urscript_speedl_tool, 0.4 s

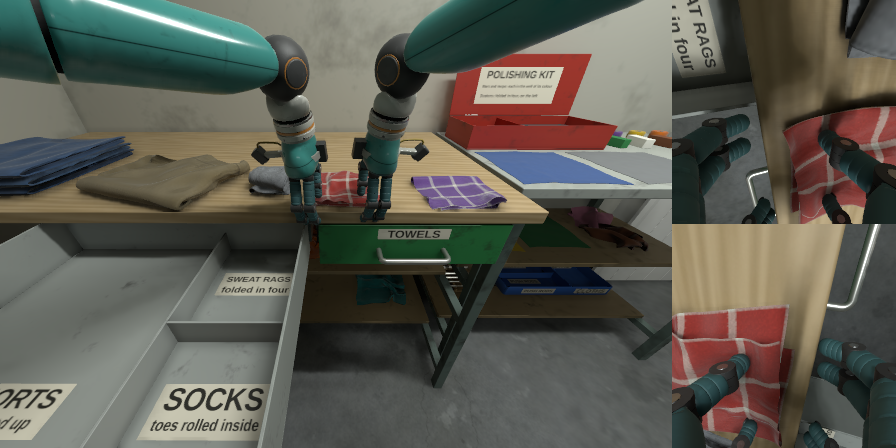R 60 226 430, -12 97 23, 14 25 -96, 59, tips 0 -39 145, 12 38 146, -12 37 147. L -43 228 422, 11 96 24, 13 -26 96, 59, tips 0 39 145, 12 -38 147, -12 -37 147. Base. Head 0 33. Camera 1056, 0 54 84, 100 0 0

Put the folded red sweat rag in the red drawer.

speedl(in_tool([0.001, 0.001, 0.004, 0.00, 0.00, 0.00]), a=5) # right
rq_move(134) # right
set_thumb([0.000, 0.000, 0.000]) # right
set_index([0.000, 0.000, 0.000]) # right
set_middle([0.000, 0.000, 0.000]) # right
speedl(in_tool([0.000, -0.001, 0.003, 0.00, 0.00, 0.00]), a=5) # left
rq_move(135) # left
set_thumb([0.000, 0.000, 0.000]) # left
set_index([0.000, 0.000, 0.000]) # left
set_middle([0.000, 0.000, 0.000]) # left
set_base([0.000, 0.000, 0.000])
set_head([0.00, 0.00])
